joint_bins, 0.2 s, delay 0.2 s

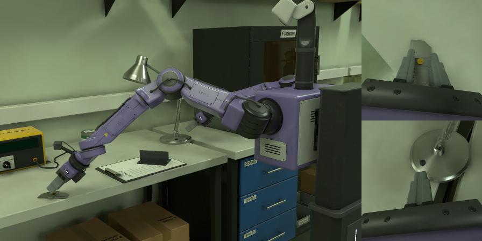R joints 99 22 69 75 60 37 34, 719 -24 83, 68 36 -64, 47 -88 0, 0. L joints 120 24 -47 78 115 -28 98, 518 739 35, 55 46 -70, 64 -76 0, 28. Torso joints 699. Camera -734 1158 518, 77 -60 -21, -62 -79 -2

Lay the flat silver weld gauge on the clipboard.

128 128 128 129 127 128 129 0 126 127 127 129 131 126 128 76 129
